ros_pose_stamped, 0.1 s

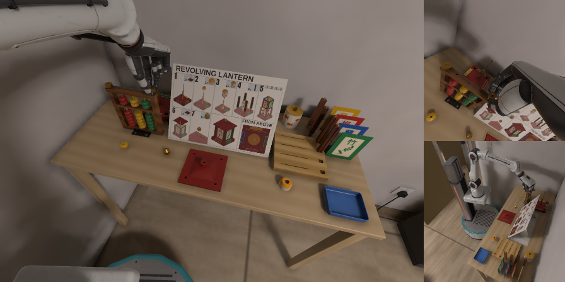R 681 -83 240, 0 -1 -100, 99 -13 0, 15, tips 22 48 176, 34 84 177, 8 84 178, -14 58 84, -30 58 76. Camera 107 -293 622, 66 -1 -75, 2 -100 3
pose: {position: {x: 0.6809, y: -0.0825, z: 0.2400}, orientation: {x: 0.751, y: 0.660, z: -0.004, w: 0.003}}
gripper: {position: 0.0152}
thumb: {thumb_x: 0.0217, thumb_y: 0.0476, thumb_z: 0.1759}
index: {index_x: 0.0341, index_y: 0.0844, index_z: 0.1773}
middle: {middle_x: 0.0084, middle_y: 0.0838, middle_z: 0.1778}
ring: {ring_x: -0.0137, ring_y: 0.0579, ring_z: 0.0844}
little: {little_x: -0.0300, little_y: 0.0579, little_z: 0.0762}

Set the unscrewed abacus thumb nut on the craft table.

pose: {position: {x: 0.6811, y: -0.0822, z: 0.2542}, orientation: {x: 0.750, y: 0.662, z: -0.004, w: 0.004}}
gripper: {position: 0.0003}
thumb: {thumb_x: 0.0225, thumb_y: 0.0574, thumb_z: 0.1730}
index: {index_x: 0.0331, index_y: 0.0800, index_z: 0.1761}
middle: {middle_x: 0.0082, middle_y: 0.0792, middle_z: 0.1754}
ring: {ring_x: -0.0147, ring_y: 0.0588, ring_z: 0.0810}
little: {little_x: -0.0298, little_y: 0.0583, little_z: 0.0747}
